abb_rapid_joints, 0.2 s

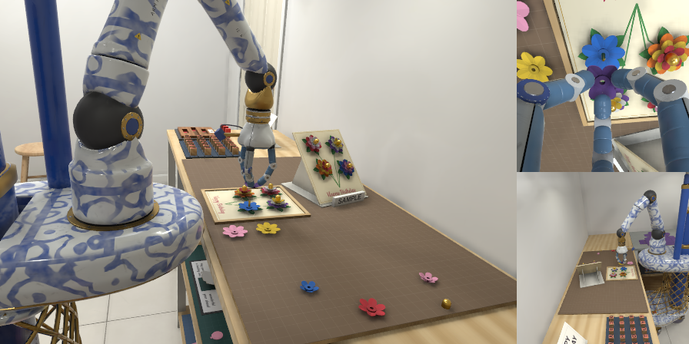R joints -48 17 -24 127 11 38 -38, 374 154 97, 0 -1 -100, 58 81 -1, 20, tips 0 -18 147, 16 9 147, -16 9 147. Torso joints 511. Base. Camera 129 -652 402, 29 90 -32, 96 -28 7
MoveAbsJ [-47.8,17.2,-23.9,127.1,10.9,37.9,-38.1], vmax, fine, tool0;
g_MoveTo 20.1;
Set_thumb [0.0,-17.9,146.6];
Set_index [16.4,8.5,146.8];
Set_middle [-15.6,8.6,147.3];
Set_torso [511.2];
Set_base [0.0,0.0,0.0];

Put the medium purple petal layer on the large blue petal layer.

MoveAbsJ [-47.2,19.4,-22.6,128.4,12.7,34.5,-39.0], vmax, fine, tool0;
g_MoveTo 5.5;
Set_thumb [0.0,-13.7,144.7];
Set_index [10.6,6.0,144.0];
Set_middle [-8.7,4.9,144.2];
